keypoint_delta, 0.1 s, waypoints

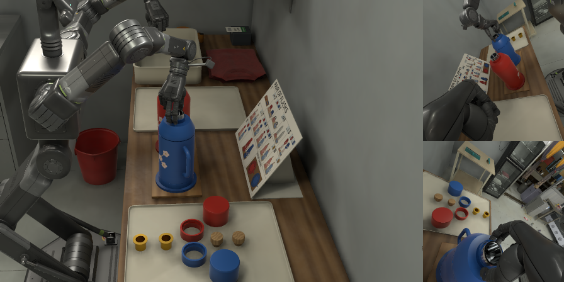R -83 888 1435, 0 100 0, -30 0 -95, 52, tips 16 12 124, 24 79 125, 6 79 125, -10 43 56, -22 42 51. L -201 810 1922, 0 100 -1, -51 0 86, 0, tips 21 -44 81, 17 -46 124, 6 -43 74, -10 -40 67, -22 -38 60. Base. Camera 1181, 2 57 82, 100 -4 0

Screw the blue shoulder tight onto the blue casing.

R500498501451500504549500492t499495500i500505500m500506500r500500501l501499501 L500500501t500500500i500499501m500500500r500499500l500500500 B499500500
